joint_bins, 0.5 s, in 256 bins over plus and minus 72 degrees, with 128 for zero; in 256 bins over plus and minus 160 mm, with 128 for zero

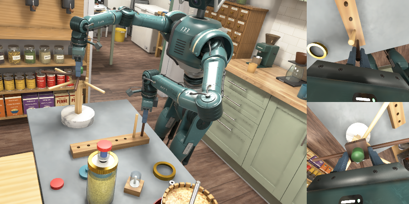R joints 97 -6 -106 40 -73 86 52, 582 14 1064, -1 0 -100, 15 99 -1, 59. L joints 48 60 -73 132 63 -88 -129, 301 214 923, -1 -1 -100, -32 -95 1, 12. Torso joints 483. Base. Camera 637 1122 1518, -33 -82 -46, -94 29 16

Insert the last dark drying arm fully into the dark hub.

128 128 128 128 128 128 128 114 131 129 130 130 132 125 129 0 128 128 128 128
